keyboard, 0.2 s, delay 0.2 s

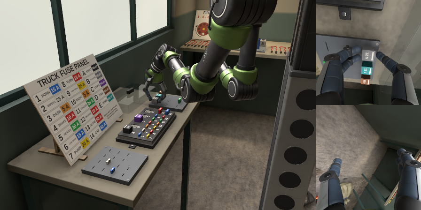R 282 571 1520, -12 78 61, -31 -61 73, 126, tips 0 -75 146, 12 74 147, -12 74 147. L -13 532 1264, 4 100 -2, -93 4 36, 35, tips 0 27 146, 12 -26 146, -12 -25 146. Base. Camera 572, 0 41 91, 100 0 0

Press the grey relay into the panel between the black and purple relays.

L> x6 thumb 0 -5 0 index 0 3 1 middle 0 2 1
